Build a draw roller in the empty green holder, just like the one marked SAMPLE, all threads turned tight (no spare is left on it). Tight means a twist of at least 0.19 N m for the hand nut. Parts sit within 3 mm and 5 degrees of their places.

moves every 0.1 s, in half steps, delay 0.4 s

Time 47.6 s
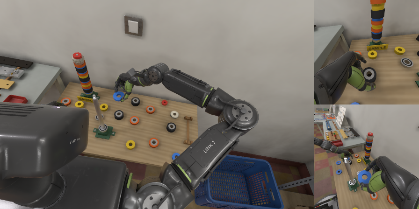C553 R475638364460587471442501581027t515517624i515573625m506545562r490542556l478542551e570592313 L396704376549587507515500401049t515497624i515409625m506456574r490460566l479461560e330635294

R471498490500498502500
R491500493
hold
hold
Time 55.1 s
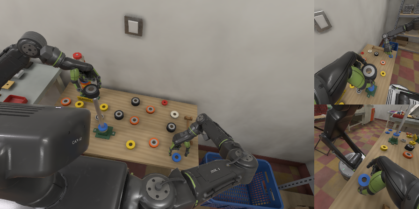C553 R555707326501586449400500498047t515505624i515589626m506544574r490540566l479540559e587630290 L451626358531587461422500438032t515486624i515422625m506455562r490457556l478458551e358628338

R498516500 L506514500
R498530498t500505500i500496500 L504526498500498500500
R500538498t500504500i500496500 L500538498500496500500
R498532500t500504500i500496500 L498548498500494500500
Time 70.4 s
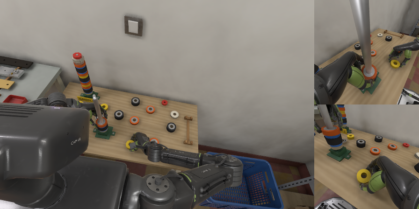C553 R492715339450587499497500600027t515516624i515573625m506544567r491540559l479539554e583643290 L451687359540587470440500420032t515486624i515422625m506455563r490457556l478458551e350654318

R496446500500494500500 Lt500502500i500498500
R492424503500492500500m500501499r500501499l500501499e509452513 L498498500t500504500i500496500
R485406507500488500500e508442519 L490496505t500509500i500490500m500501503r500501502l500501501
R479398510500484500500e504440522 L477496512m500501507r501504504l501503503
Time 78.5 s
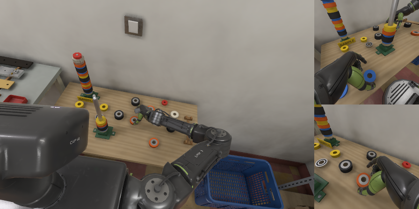C553 R494707379451587499498500600049t515502624i515591625m506543574r490540566l478540559e574634311 L408705345546587482463500407046t515496624i515411626m506457574r490460566l479461559e327625289

R502514500
R502526498t500506500i500494500
R502534498t500506500i500495500
R502530498i500495500
R500518498t500505500i500495500
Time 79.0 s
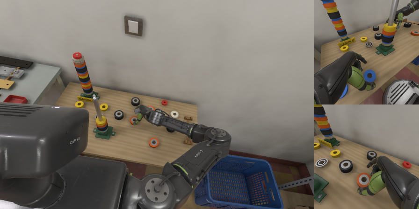C553 R494707379451587499498500600048t515504624i515589625m506543574r490540566l478540559e573634311 L408705345546587482463500407046t515496624i515411626m506457574r490460566l479461559e327625289

Rt500499500i500495500
R500500498i500495500
Rt500503500i500497500
Rt500510500i500493499m500500498r500500498l501500499
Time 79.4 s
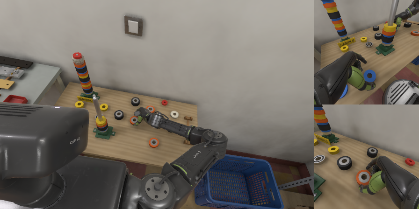C553 R494714379451587498497500600036t515511624i515582625m506543574r490540566l478540559e572638311 L408705345546587482463500407046t515496624i515411626m506457574r490460566l479461559e327625289

Rt501516499i501488498m500500497r500500497l501500497
Ri501487498m500500497
Rt501516498i502485498m500500497r500500497
Rm500500497r500500497l500500498
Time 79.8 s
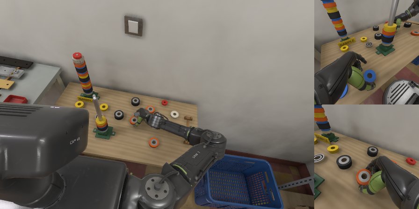C553 R494715379451587499497500600035t515510624i515578625m506543574r490540566l478540559e572639311 L408705345546587482463500407046t515496624i515411626m506457574r490460566l479461559e327625289

Ri501485498m500500497l500500498
Rm500500497r500500497l500501498
hold
R502496498m500500497r499500497l500501498
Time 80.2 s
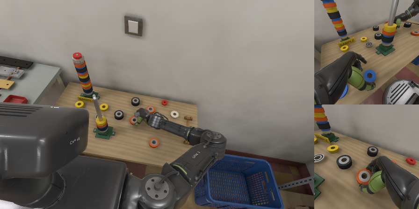C553 R494715379451587499497500600032t515513624i515577625m506543570r491540563l479540556e572639311 L408705345546587482463500407046t515496624i515411626m506457574r490460566l479461559e327625289

R502488498
R500472498500498500500
R496448498500496500500m500501498r500501499l500501498e507454511
R492426495500492500500
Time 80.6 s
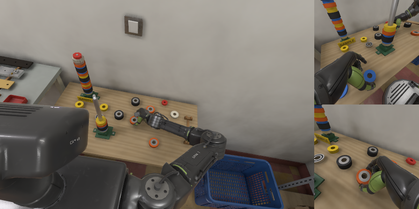C553 R494715379451587499497500600032t515513624i515577625m506543567r491540559l479540554e572639311 L408705345546587482463500407046t515496624i515411626m506457574r490460566l479461559e327625289

R489406493500488500500
R485398489500486500500m500501499r500501499
R479396486500484500500
R477398486500482500500e493404507 Le500498500
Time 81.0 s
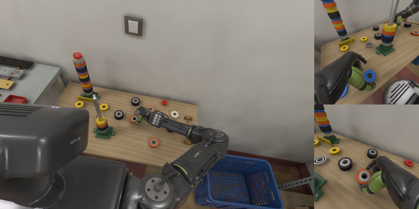C553 R494709379451587498496500600032t515513624i515577625m506544564r490540557l478541552e573635312 L408705345546587481463500407046t515496624i515411626m506457574r490460566l479461559e327625289

R475396486500480500500t500515498r500502499e487400507
R475396486500480502500e488412499
R473398486498480502500e490434495
R473396486498478500500e493452493
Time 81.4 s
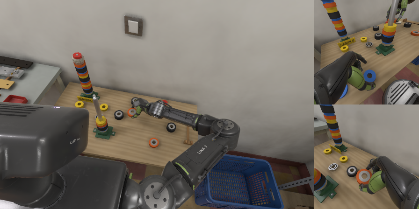C553 R490689377451587494487500599033t515513624i515577625m506545563r490542556l478542551e575618313 L408705345546587481463500407046t515496624i515411626m506457574r490460566l479461559e327625289

R473398484500478500500e495466494
R471398482500478500500
R467398481500478500500
R464404479498478502500
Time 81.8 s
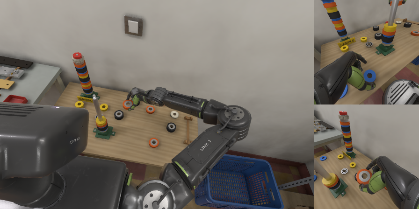C553 R485667375452587487473500596033t514514624i515577625m506545563r490543556l478542551e573600313 L408705345546587481463500407046t515496624i515411626m506457574r490460566l479461559e327625290

R456412474498480502500
R446422469500480500500e468470517
R439442465500480500500e464470521
R433464462500482500500e462476523
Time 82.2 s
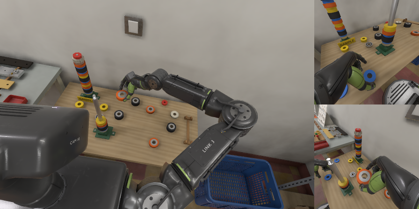C553 R479645371456587479457500590033t514514624i515577625m506545563r490543556l478542551e571593313 L408705345546587482463500407046t515496624i515411626m506457574r490460566l479461559e327625290

R437488463500488502500e464484523
R445504467500492502500e468488519
R462508475500494500500
R479506484
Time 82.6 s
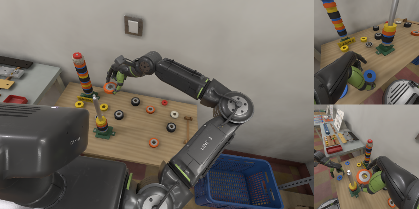C553 R467629365459587472444501583033t514514624i515577625m506545563r490543556l478542551e565588316 L408705345546587481463500407046t515496624i515411626m506457574r490460566l479461559e327625290

R493502491
R500500496500500502500
hold
hold
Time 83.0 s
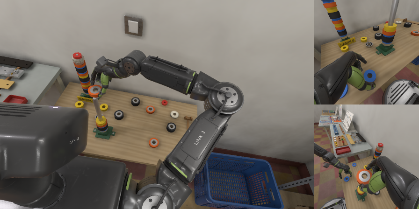C553 R455628359461587469438501578033t514514624i515577625m506545563r490543556l478542551e558585320 L408705345546587481463500407046t515496624i515411626m506457574r490460566l479461559e327625290

hold
hold
hold
R504498498
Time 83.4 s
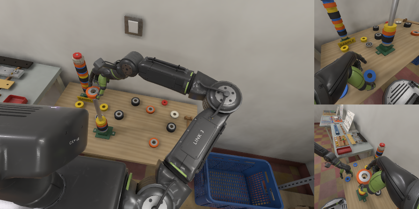C553 R454629358461587468438501578033t514514624i515577625m506545562r490543556l478542551e557585321 L408705345546587482463500407046t515496624i515411626m506457574r490460566l479461559e327625290

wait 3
R498504498 L502506498t500495500i500504500
R496514500502500500500 L502516496
R498526500502498500500 L502530496t500495500i500504500
R500536498500494500500 L502536496t500496500i500504500
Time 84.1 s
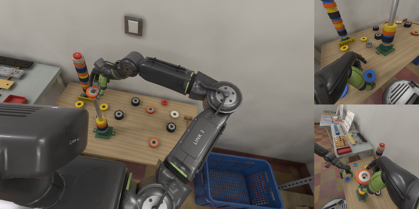C553 R454629358461586468438500578033t514514624i515577625m506545563r490543556l478542551e558585321 L408705345546587482463500407046t515496624i515411626m506457574r490460566l479461559e327625290

R502542498500494500500 L500530498t500496500i500504500
R502548498500492500500 L500520498t500496500i500504500
R502564498500490500500e495536518 Lt500497500i500504500
R500580498500488500500e494546520 Lt500496500i500505500
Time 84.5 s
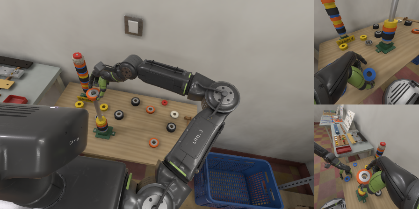C553 R453633358461587469437500577033t514514624i515577625m506545563r490543556l478542551e557586322 L408710345547587481463500407039t515491624i515415626m506457574r490460566l479461559e328628290

R500590500502486500500e494560522 Lt499496500
R500598500500484500500e492568521 Lt499496500i500505500
R500596500500486500500e488566519 Lt499496500i500505500
R500592498500488500500e489568515 Lt499496500i499505500
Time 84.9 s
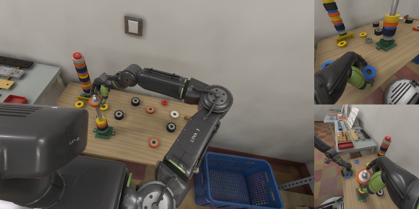C553 R453646358464587465432500573033t514514624i515577625m506545563r490543556l478542551e557593325 L408714345547587482463500407034t516487624i515420626m506457574r490460566l479461559e328631291

R500578498502488500500e491556509 Lt499496500i499506500
R502560498502492500500 Lt499498500i500503500
R502540498500496500500 Lt500493499i501508498m500500498r500500499l500500499
R502522498500496500500 Lt500487498i501513497m500500497r500500497l501500497
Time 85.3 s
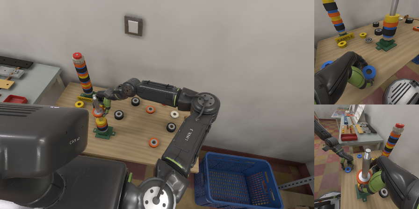C553 R453667358468587462424501565033t514514624i515577625m506545563r490543556l478542551e555607330 L408714345547587482463500407028t516484624i516424626m506457574r490460566l479461559e328631291

R502510498 Lt500485498i501515497m500500497
Lt500484497m500500497r500500497l501499497
Li502515497m500500497r500500497l501500498
Lm500500497l500500498
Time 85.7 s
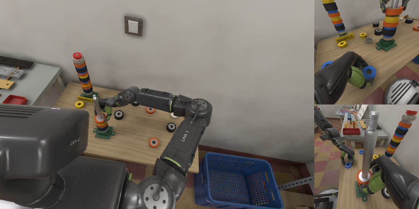C553 R453680358470587460420500560033t514514624i515578625m506545563r490543556l478542551e553617331 L408714345546587482463500407026t516483624i515426625m506457573r490460565l478461559e328631290

Rt503514498 Lm500500497r500500497l500500498
hold
Lm500500497r500499497l500499498
hold
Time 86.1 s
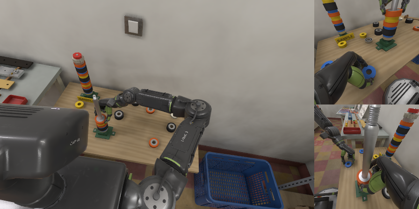C553 R453681358470587460420500560033t514514624i515578625m506545562r490543556l478542551e553619331 L408714345546587482463500407025t516482624i515427625m507457569r490460561l479461555e328631290

Rt500511499i501489498 L502498498
Rt500504500i500496500 L502488498m500499498r499499498l500499499
Rt500499500i500501500 L504470498
Rt500497500i500503500 L508442501500502500500
R504498500t500495500i500505500 L512420503500504500500
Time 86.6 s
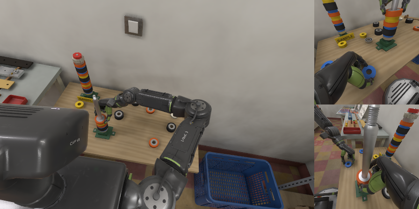C553 R453681358470587460420500560033t516514624i515578625m506545562r490543556l478542551e553619331 L408714345546587482463500407025t516482624i515427625m507457565r490459558l479460553e328631290

R511496509t500488500i500513500m500499505r500498504l500498504 L520404506500506500500m500499499r500498499l500499499
R518496522500502500500t500492500i500511500m500498507l500499503 L528398506500506500500
R533502543500506500500i501506500m500499508r500498507l501498506 L534396507500508500500
R543510560500512500500m500500506r500500504l501500503 L535396509500508500500
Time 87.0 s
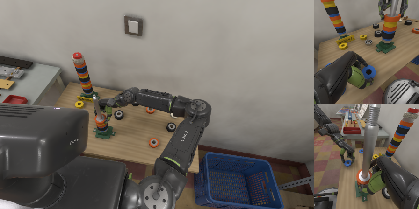C553 R453680358470587460420500560036t515512624i514580626m506545563r490543556l478542551e553619331 L409708345546587481463500407026t515482624i515427625m507456563r490458556l478459552e327628290

R545530566500520500500m500500504r500500502l500500503e506516495 L537396509500508500500
R539550561500528500500m500500503r500500502l500500502 L537396509500510500500
R535566559502534500500 L537398511500510500500
R531574557502536500500r500500502 L539398511500508498500
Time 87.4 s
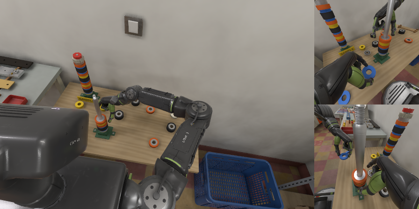C553 R457681363470587460421500561050t515503624i515592626m506543569r490541560l478540554e554621330 L414686346545587479458500409026t515482624i515427625m507455563r490457556l478458551e326620289

R526572546500530500500r500500502l500500501 L541398511500508498500e523534562
R519562534500520500500 L543400514500510500500
R514544523502512500500r500499501 L547402514500510500500
R509528513l501499501 L553406514498510500500
